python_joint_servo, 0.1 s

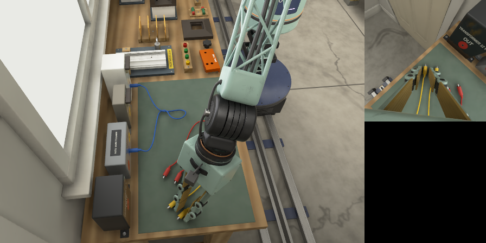R joints 27 69 68 -20 26 42, 977 -538 770, 22 -28 -93, -79 -62 0, 27. Torso joints 171. Base. Camera 1227 -571 1546, -58 5 -82, 10 100 0
arm.servo_j([0.469, 1.197, 1.182, -0.356, 0.452, 0.733])
arm.gripper.move(0.027)
torso.move(0.171)
base.move(0.000, 0.000, 0.000)

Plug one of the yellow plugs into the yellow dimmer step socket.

arm.servo_j([0.470, 1.196, 1.184, -0.351, 0.449, 0.720])
arm.gripper.move(0.000)
